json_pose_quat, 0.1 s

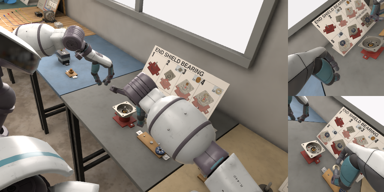R 625 -64 892, 0 1 -100, 97 24 1, 8, tips 25 37 133, 26 76 136, 8 54 87. L 682 277 890, 0 1 -100, -90 43 0, 9, tips 22 -44 153, 30 -73 154, 6 -73 154. Base. Camera 83 -482 1488, 64 52 -57, 67 -73 9
{"right": {"position": [0.625, -0.064, 0.892], "rotation": [0.000, -0.616, -0.788, -0.003], "gripper": 0.008, "thumb": [0.025, 0.037, 0.133], "index": [0.026, 0.076, 0.136], "middle": [0.008, 0.054, 0.087]}, "left": {"position": [0.682, 0.277, 0.890], "rotation": [0.003, -0.535, 0.845, 0.003], "gripper": 0.009, "thumb": [0.022, -0.044, 0.153], "index": [0.030, -0.073, 0.154], "middle": [0.006, -0.073, 0.154]}, "base": [0.000, 0.000, 0.000]}

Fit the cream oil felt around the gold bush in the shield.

{"right": {"position": [0.631, -0.011, 0.891], "rotation": [-0.001, -0.616, -0.788, -0.003], "gripper": 0.005, "thumb": [0.024, 0.038, 0.133], "index": [0.026, 0.074, 0.135], "middle": [0.008, 0.054, 0.090]}, "left": {"position": [0.683, 0.277, 0.890], "rotation": [0.002, -0.535, 0.845, 0.002], "thumb": [0.022, -0.044, 0.152], "middle": [0.006, -0.073, 0.155]}}
